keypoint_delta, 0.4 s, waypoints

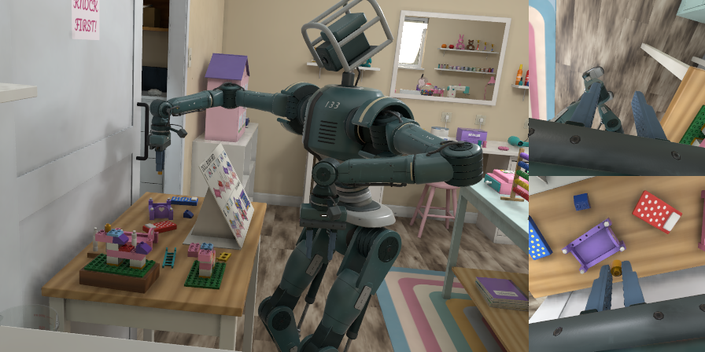R -338 442 1787, 1 100 0, -8 1 -100, 14. L 174 486 1196, 1 100 -1, -100 1 6, 42. Base. Camera 638, 2 24 97, 100 -8 0

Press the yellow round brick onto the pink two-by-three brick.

R537500360498501484501501512 L500500500 B500500500
